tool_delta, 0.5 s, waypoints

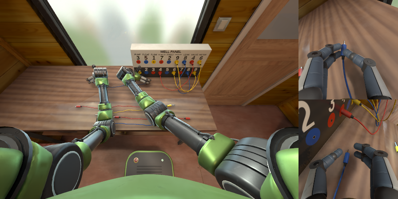R -9 601 591, 83 55 13, 38 -38 -84, 27, tips 0 -23 145, 12 22 146, -12 21 147. L -462 584 578, -83 54 15, 40 39 83, 3, tips 0 -4 141, 12 -24 147, -12 -23 150. Base. Head 0 56. Camera 638, 0 83 55, 100 0 0

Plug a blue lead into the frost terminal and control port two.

R476491502501500499487t500505499i500495499m500495500 L500500500500500500497t500486491i500500500m500532487 B500500500
